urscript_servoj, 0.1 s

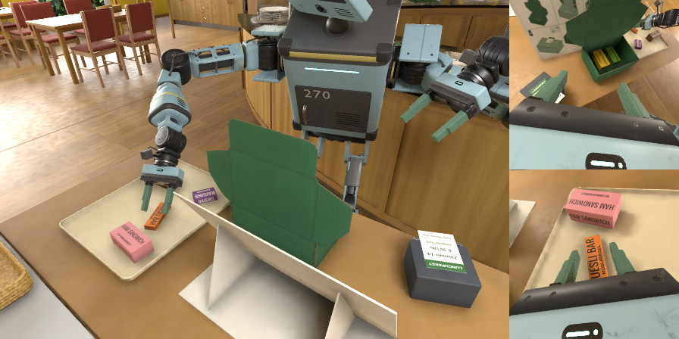R joints 120 57 -118 88 -139 22 63, 682 -375 823, 76 12 -64, 16 -99 0, 54. L joints 81 63 -20 120 -84 78 -4, 497 263 1090, 48 -60 -64, -78 -62 0, 91. Torso joints 376. Base. Camera 1250 176 1419, -77 -33 -54, -37 93 -3
servoj([2.1000, 0.9906, -2.0657, 1.5420, -2.4259, 0.3800, 1.0996]) # right
rq_move(130) # right
servoj([1.4173, 1.1001, -0.3423, 2.0908, -1.4677, 1.3640, -0.0619]) # left
rq_move(44) # left
set_torso([0.376])
set_base([0.000, 0.000, 0.0000])

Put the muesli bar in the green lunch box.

servoj([2.0654, 0.9427, -2.0634, 1.4686, -2.4379, 0.3463, 1.1182]) # right
rq_move(137) # right
servoj([1.4245, 1.0985, -0.3421, 2.0897, -1.4657, 1.3680, -0.0597]) # left
set_torso([0.374])
set_base([0.000, 0.000, 0.0001])
